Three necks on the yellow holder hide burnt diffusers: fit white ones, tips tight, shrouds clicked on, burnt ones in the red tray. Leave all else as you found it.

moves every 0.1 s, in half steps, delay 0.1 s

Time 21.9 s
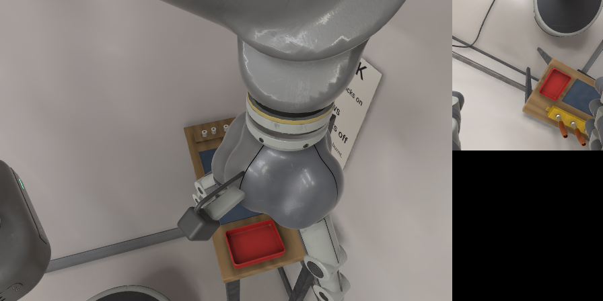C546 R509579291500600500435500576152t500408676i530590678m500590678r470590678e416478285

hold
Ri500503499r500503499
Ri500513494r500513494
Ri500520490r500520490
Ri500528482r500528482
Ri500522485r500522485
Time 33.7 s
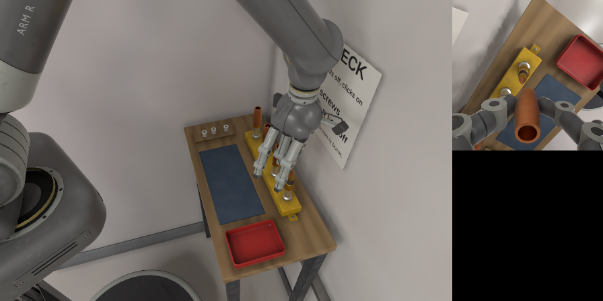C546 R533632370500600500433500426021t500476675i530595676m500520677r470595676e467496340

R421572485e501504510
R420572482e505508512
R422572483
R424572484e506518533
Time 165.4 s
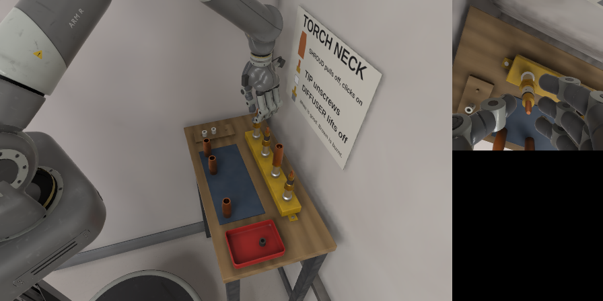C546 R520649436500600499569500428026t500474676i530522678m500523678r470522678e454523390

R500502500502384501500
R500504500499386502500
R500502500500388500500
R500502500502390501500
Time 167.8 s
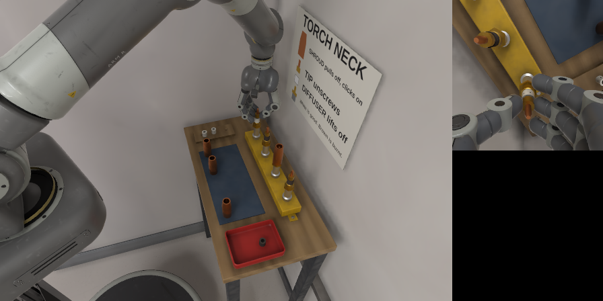C546 R520651436499600500408499540011t500483675i530513676m500516678r470513676e479525367

R497498501501606498500t500507498
R499498502501606498500
R500498500500608500500
R500500500498610499500i500499500m500493498r500499500
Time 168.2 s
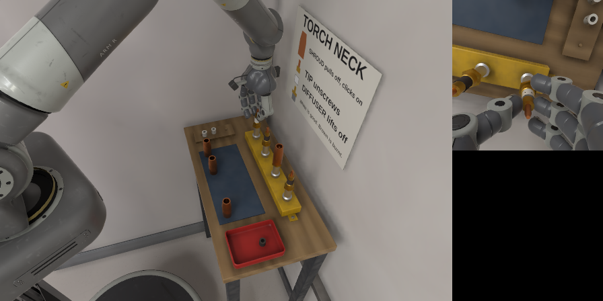C546 R520651436500600500467500594011t500482675i530512676m500516678r470512676e474523372

R499500502498610499500m500492498
R500498500500610500500
R500500500500610500500t500508497
R500500500498610499500r500499500
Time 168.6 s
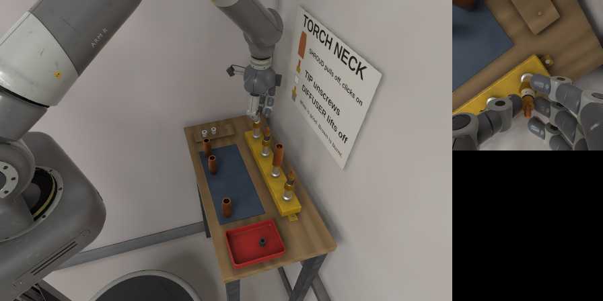C546 R520651436500600500549500587011t500483675i530511676m500516679r470512676e468522377

R500500500498610499500i500499500
R500500500500612500500
R500500500500614500500m500491497
R500500500498614499500
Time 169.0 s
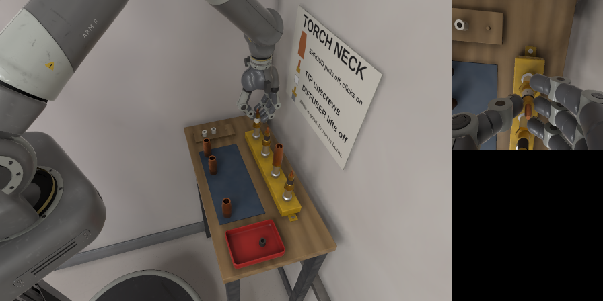C546 R520651436499600500598501520010t500483675i530511676m500516679r470511676e462522383

R500500500498614499500
R500500500498616499500
R501500498498616499500
R501500498499616497500
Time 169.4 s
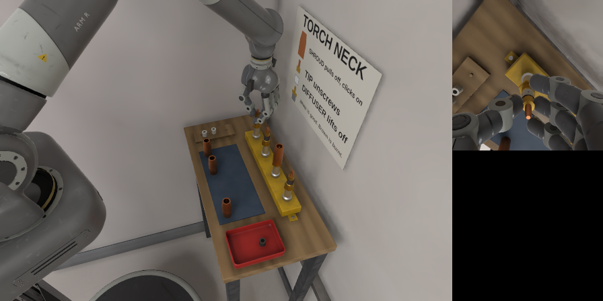C546 R520651436499600499577500436010t500483675i530510676m500516679r470511676e455524389

R499500497501616498500
R499500497500616500500
R500500500500616500500
R500500500498614499500
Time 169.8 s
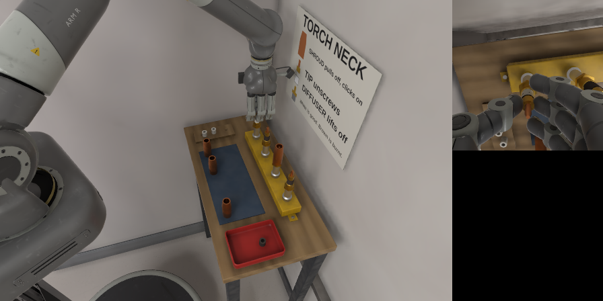C546 R520651436499600500498500400010t500483675i530510676m500516679r470511676e448528395

R498500499498612499500
R498500499498604499500
R498500499500562500500
R498500499500520500500
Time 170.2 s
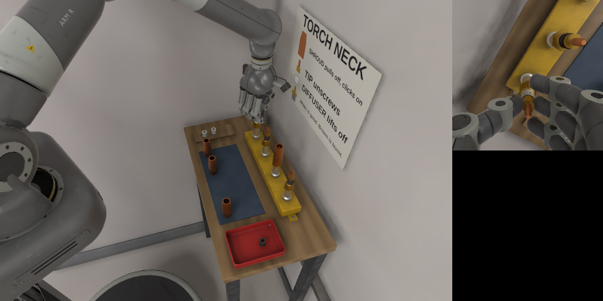C546 R520651436500600499423499436010t500483675i530510676m500516679r470511676e441534401

hold
hold
Rt500506498m500493498
R498500499500488500500t500502499m500498499
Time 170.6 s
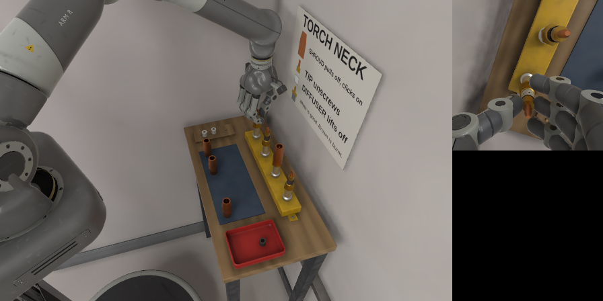C546 R520651436500600499417499444010t500483675i530510676m500516679r470511676e440535402

R498500499500448500500t500499500i500501500m500501500r500501500
R498500499502408501500t500498500i500503500m500502500r500503500
R500500500502390501500t500497500i500504500m500504500r500504500
R500498500500386500500t500496500i500505500m500505500r500505500
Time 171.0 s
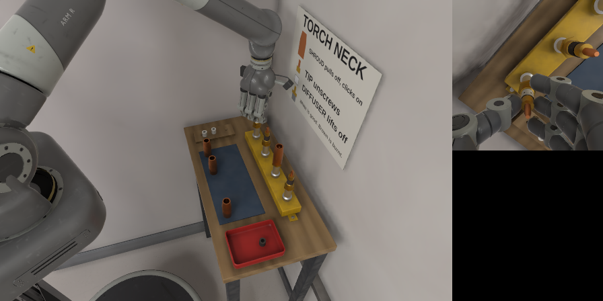C546 R520651436499600500453499412014t500481676i530512676m500518679r470512676e443532400

R500498500500384500500t500494500i500508501m500505500r500508501
R500500500502384501500i500508502
R501500498502384501500t500498500m500501499r500506501
R501500498500384500500
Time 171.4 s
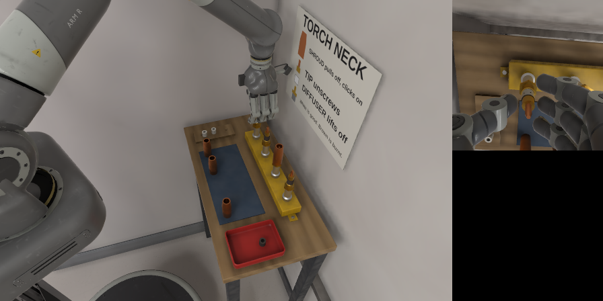C546 R520651436500600500540500408024t500475676i530520677m500523679r470519677e450527394

R500498500500384500500i500502500r500502501
R500498500499384502500
R500498500501386503500
R500500500502386501500
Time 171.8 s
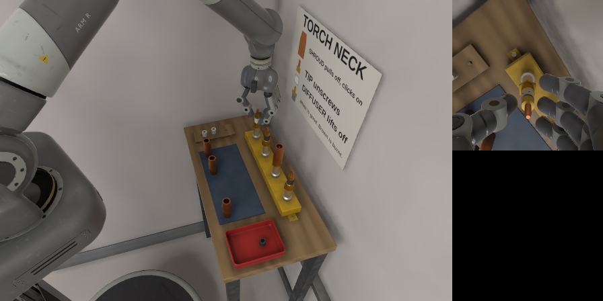C546 R520651436500600499597500474024t500475676i530522678m500522678r470522678e457523387

R500500500502386501500
R498500499499388502500
R501500498500390500500
R500500500502390501500
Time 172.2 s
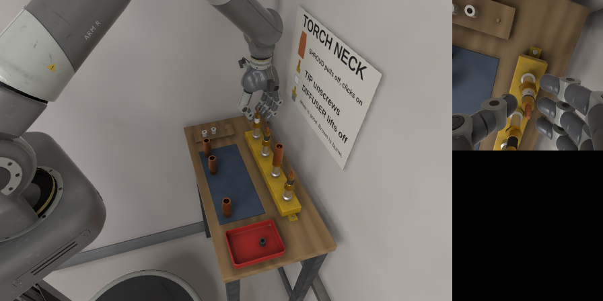C546 R520651436500600499582501558024t500475676i530522678m500522678r470522678e464522381

R500498500499390502500
R501500498500392500500
R500500500502392501500
R500500500499390502500
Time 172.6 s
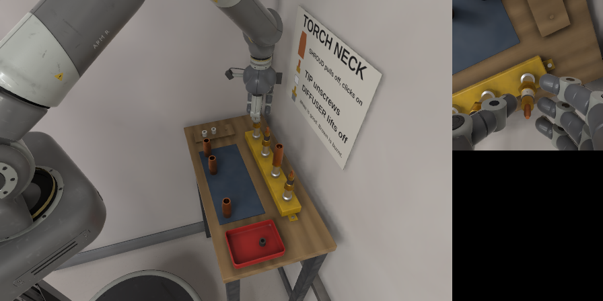C546 R520651436500600500511500599024t500475676i530522678m500522678r470522678e470522375

R500500500500390500500
R500502500502392501500
R500500500500394500500t500505500i500496500m500496500r500495500
R501500498500396500500
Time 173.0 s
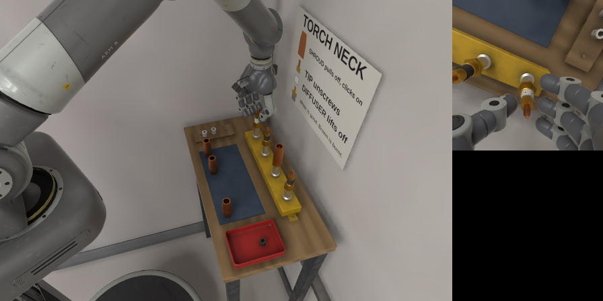C546 R520651436500600500441500580024t500475676i530522678m500522678r470522678e476523370

R500500500499396502500t500505500i500496500m500496500r500495500
R500500500499396502500t500505500i500495500m500495500r500495500
R500500500502400501500t500505500r500495500
R500500500502434501500t500499500i500495500m500495500
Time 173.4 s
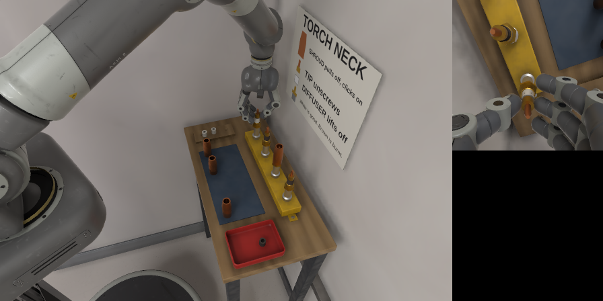C546 R520651436499600499400500503014t500481676i530517678m500517678r470516678e480525366

R500500500500480500500t500502499i500500499m500499500r500500499
R499500502500536500500t500505498i500499499m500498499r500499499
R499500502500582500500t500510496i500498499m500496498r500498498
R500500500498602499500r500497499
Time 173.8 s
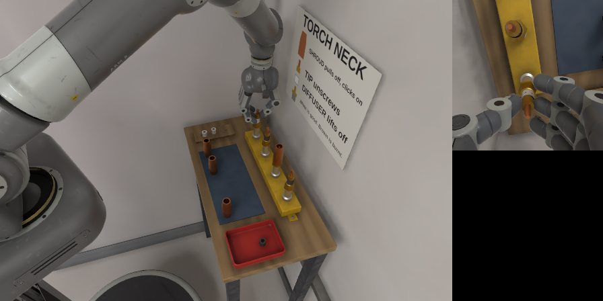C546 R520651436499600500400499504012t500482676i530515677m500517678r470514677e481526365

R498498499498606499500t500509497i500497499m500495498r500497499
R497498501500606500500m500494498
R497498501501606498500
R497498501498606499500m500493498r500499500
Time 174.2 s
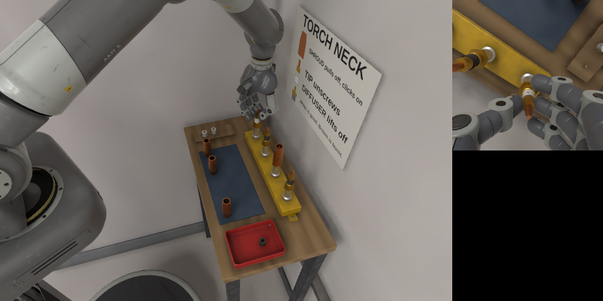C546 R520651436499600500435500576011t500484675i530512676m500517678r470511676e477524369

R499500502500608500500
R499500502500610500500r500499500
R499498502498610499500
R499500502498610499500i500499500
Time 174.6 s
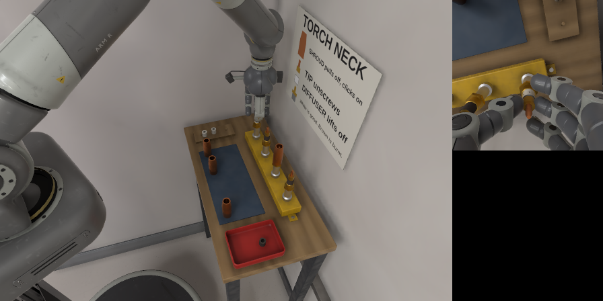C546 R520651436499600500513501599011t500484675i530512676m500517678r470510676e472522374

R499500502501610498500
R501498503501610498500
R502498501498612499500
R502500501498612499500t500508497m500492497
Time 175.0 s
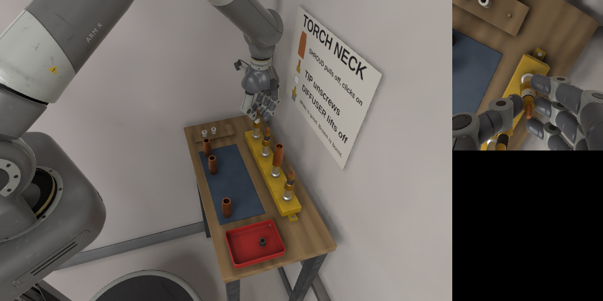C546 R520651436499600500583501556011t500483676i530511676m500517678r470510676e465522380

R502500501500612500500
R502500501500614500500
R502500501498616499500
R501500498499616497500
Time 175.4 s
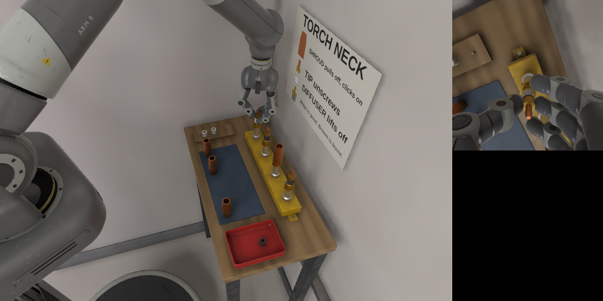C546 R520651436499600500596501471010t500484675i530511676m500517678r470510676e459523386

R501500498499616497500
R501500498498616499500
R501500498500616500500
R501500498500614500500
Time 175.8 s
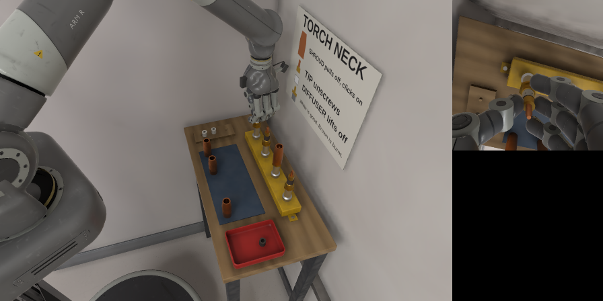C546 R520651436500600499547500412010t500484675i530511676m500517678r470510676e452526392

R499500497498614499500
R499500497498616499500
R499500497498614499500
R499500497500608500500
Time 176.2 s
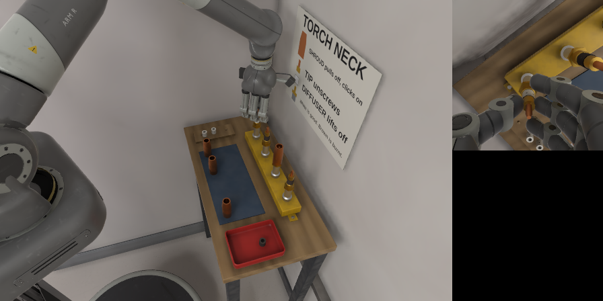C546 R520651436500600500451499413010t500484675i530511676m500517678r470510676e445531398

R498500499500572500500
R498500499500528500500
hold
hold
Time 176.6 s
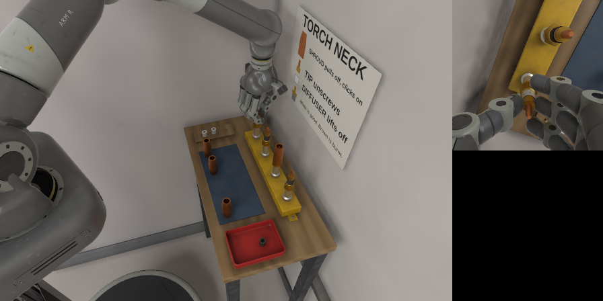C546 R520651436500600500419500442010t500484675i530511676m500517678r470510676e441535402

R497498498500496500500t500505498m500495498
R497498498500488500500t500501500m500499500
R498500499500450500500t500499500i500501500m500501500r500501500
R498500499500410500500t500498500i500503500m500503500r500503500
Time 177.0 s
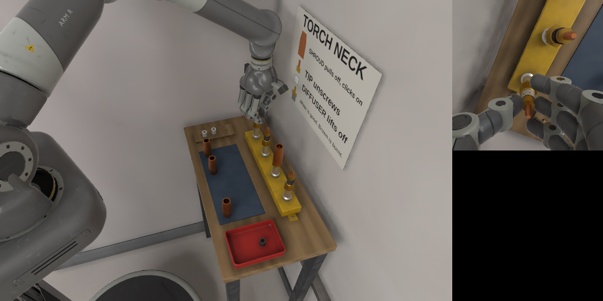C546 R520651436500600500424500435012t500483676i530511676m500517678r470510676e441534402

R498500499500390500500t500497500i500505500m500504500r500505500
R501500498500384500500t500494500i500507501m500506500r500509501
R501498498500384500500t500494499i500507501m500504500r500509501
R500498500499384502500i500506502m500502500r500507502
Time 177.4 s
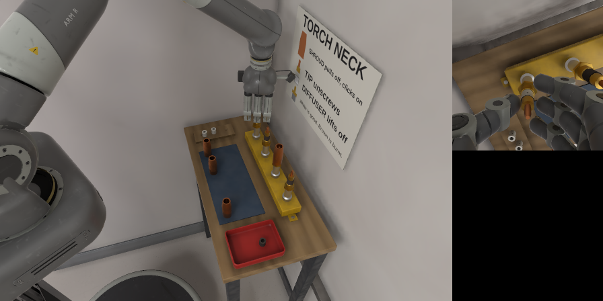C546 R520651436500600500498500400020t500478676i530516676m500522678r470516677e446529397

R500498500499384502500t500498500i500504501r500505501
R500500500502384501500i500503501
R500500500502384501500
R500500500502384501500
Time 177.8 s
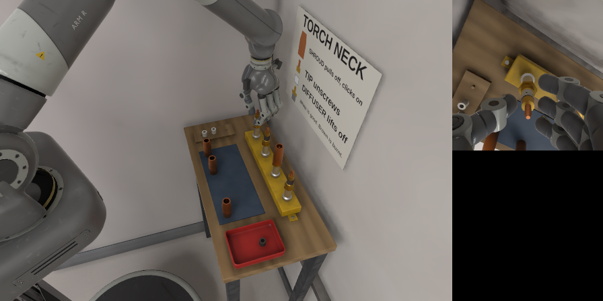C546 R520651436500600499577500437025t500475676i530521678m500523678r470522678e454525390

R500500500501384503500
R500498500499386502500m500499500
R500498500500388500500
R500500500502388501500
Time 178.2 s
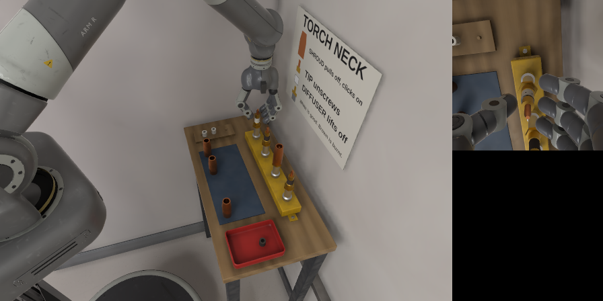C546 R520651436500600499598500520024t500475676i530522678m500523678r470522678e461523384

R499500497502390501500
R501500498500390500500
R500500500500390500500
R500500500499390502500
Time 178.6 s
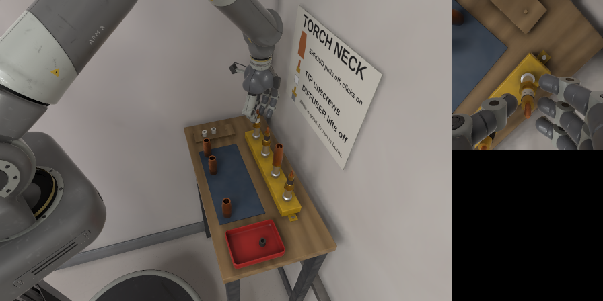C546 R520651436500600500548500587024t500475676i530522678m500522678r470522678e467522378

R501500498499390502500
R500500500502392501500
R500500500502392501500
R500500500500392500500
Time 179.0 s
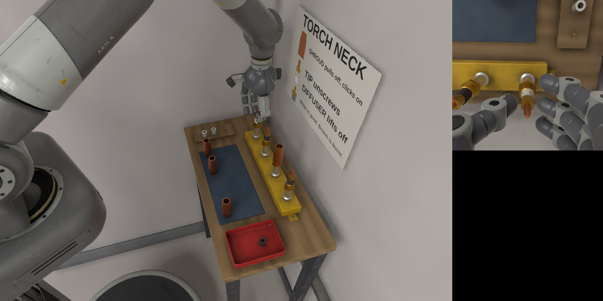C546 R520651436500600500467500594024t500475676i530522678m500522678r470522678e473522372

R500500500500394500500t500505500i500495500m500494500r500495500
R500500500499396502500
R500500500500396500500t500505500i500495500m500494500
R500500500500396500500t500505500i500495500m500494500r500495500
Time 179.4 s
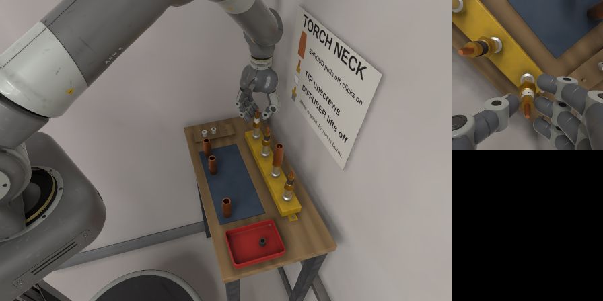C546 R520651436500600499408500540016t500479676i530518678m500518679r470519678e478524368

R498500499500400500500t500505500i500495500m500499499r500495500e526516474
R500500500502434501500t500501499i500499500m500498499r500500499
R501500498502480501500t500505498i500499499m500497498r500500499
R499500502500534500500t500507497i500499499m500494498r500499499
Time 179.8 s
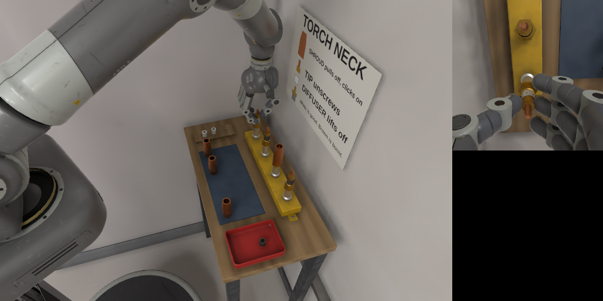C546 R520651436500600500402500481013t500481676i530514678m500517679r470515677e483527363

R499500502498578499500t500508496i500497498m500493497r500497499
R500500500500600500500t500509497i500497499m500493498
R498500499500604500500t500508497
R498498499500606500500
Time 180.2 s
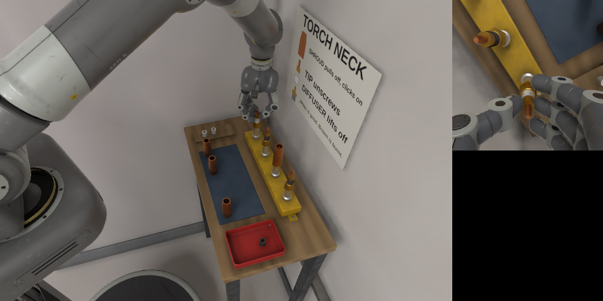C546 R520651436500600500408500540010t500483675i530512676m500517678r470513676e481526365

R497500501498606499500m500492498r500499500
R497500501498606499500
R499498502500604500500
R499498502500606500500
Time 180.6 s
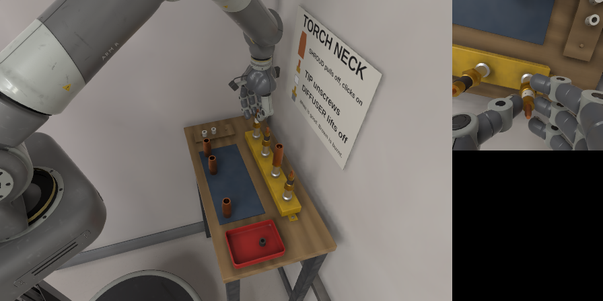C546 R520651436500600499457501590010t500483675i530511676m500517678r470512676e476524370

R499500502500608500500r500499500
R499500502498608499500
R499498502498610499500
R500500500498610499500
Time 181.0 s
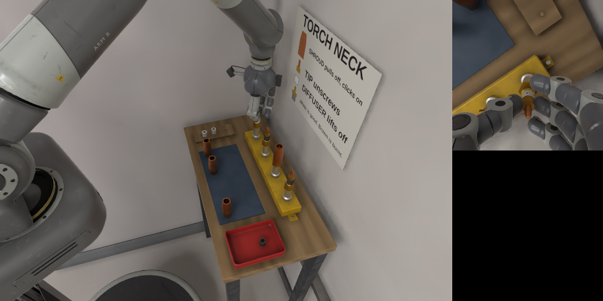C546 R520651436499600499547501588010t500483675i530511676m500516679r470512676e470523375

R500500500501610498500
R500500500501610498500
R500500500498612499500
R502500501498614499500
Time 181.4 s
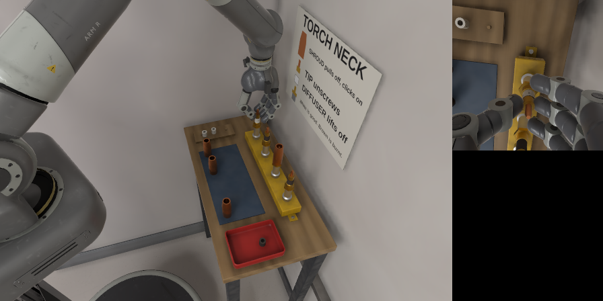C546 R520651436500600500597500523011t500483675i530511676m500517679r470511676e464522381

R502500501500616500500
R502500497500616500500i500499500m500490496
R500500496498616499500e473508524
R501500498498616499500
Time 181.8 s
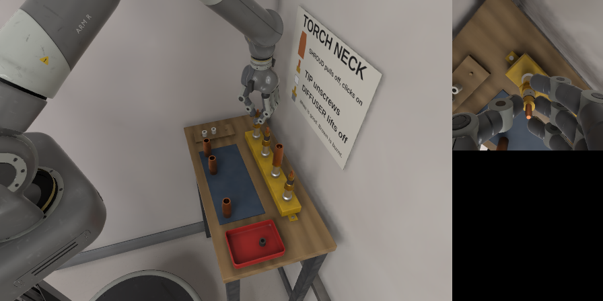C546 R520651436499600500585501448011t500483675i530511676m500517679r470511676e457524387

R502500501500616500500
R504500500498614499500
R501500498498580499500
R501500498501534498500
